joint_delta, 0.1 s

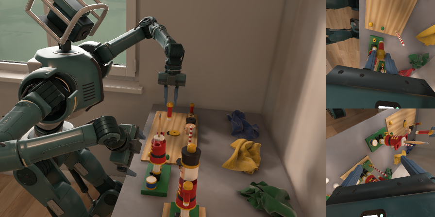R joints 132 100 -126 126 -63 65 -145, 356 -284 979, 26 63 -73, 10 73 67, 110. L joints 123 31 -112 104 121 -70 -26, 427 68 1019, 0 -20 -98, 100 0 0, 27. Torso joints 345. Base. Camera 500 -1062 1501, -8 91 -41, 99 11 5

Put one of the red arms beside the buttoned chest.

R499501499500500499499500 L502423522478515516554492 B500500500
